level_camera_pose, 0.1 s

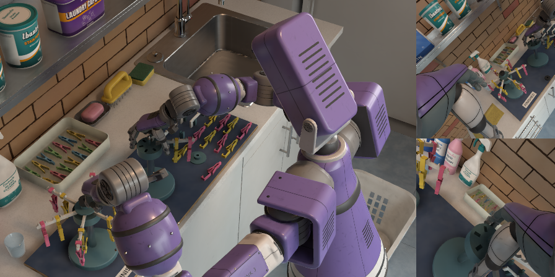R -160 1298 1355, 0 100 0, -94 0 33, 92, tips 15 -7 124, 24 100 126, 6 100 125, -10 40 65. L -197 1029 875, 0 100 0, 62 0 -78, 90, tips 15 6 124, 23 -99 125, 6 -99 125, -10 -40 66. Base. Camera 1477, 1 68 73, 100 -1 0
R460824589500600500406500533092t500500500i500500500m500500500r500500500 L451757469500600500562500422090t500500500i500500500m500500500r500500500 B500500500

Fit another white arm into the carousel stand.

R460820589500600500406500533090t500501500i500499499 Lm500500501
